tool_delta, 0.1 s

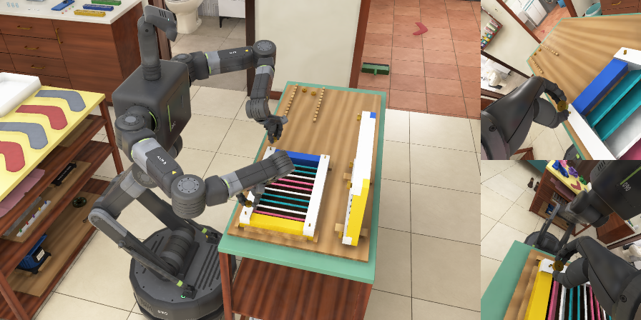R 0 1049 1073, 0 100 0, -88 0 48, 19, tips 15 30 124, 24 64 126, 6 63 125, -10 43 57, -22 42 52. L 105 1049 1437, 0 100 0, -53 0 -85, 18, tips 15 -31 124, 23 -64 125, 6 -65 125, -10 -43 56, -22 -42 51. Base. Camera 1171, -2 63 78, 100 3 0

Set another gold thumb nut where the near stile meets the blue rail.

R500512521500500499485t500507498i499495499m500498499r500500500l500500500 L489502520500500500485t502485495i498509497m500508497r500500500l500500500
